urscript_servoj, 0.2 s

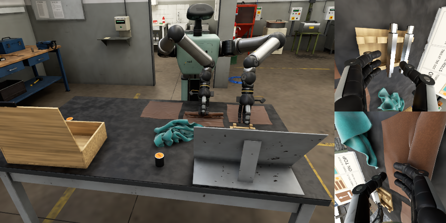R joints 119 -10 -123 114 -70 -21 41, 518 24 59, 65 -7 -75, -75 10 -66, 16, tips 0 -18 145, 23 16 147, 0 16 146, -23 16 147. L joints 113 41 -121 99 -54 -6 -39, 665 235 79, 44 -5 -89, 89 -9 45, 42, tips 0 31 145, 23 -29 147, 0 -29 147, -23 -29 146. Torso joints 691. Base. Camera 1679 -106 666, -88 -7 -46, -6 100 -3
servoj([2.0731, -0.1819, -2.1412, 1.9962, -1.2237, -0.3678, 0.7091]) # right
rq_move(223) # right
set_thumb([0.000, -0.018, 0.145]) # right
set_index([0.023, 0.016, 0.147]) # right
set_middle([0.000, 0.016, 0.146]) # right
set_ring([-0.023, 0.016, 0.147]) # right
servoj([1.9702, 0.7147, -2.1193, 1.7238, -0.9490, -0.1046, -0.6807]) # left
rq_move(170) # left
set_thumb([0.000, 0.031, 0.145]) # left
set_index([0.023, -0.029, 0.147]) # left
set_middle([0.000, -0.029, 0.147]) # left
set_ring([-0.023, -0.029, 0.146]) # left
set_torso([0.691])
set_base([0.000, 0.000, 0.0000])

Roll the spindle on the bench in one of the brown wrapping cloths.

servoj([2.0820, -0.2023, -2.1168, 2.0355, -1.2594, -0.3587, 0.7709]) # right
set_ring([-0.023, 0.017, 0.147]) # right
rq_move(171) # left
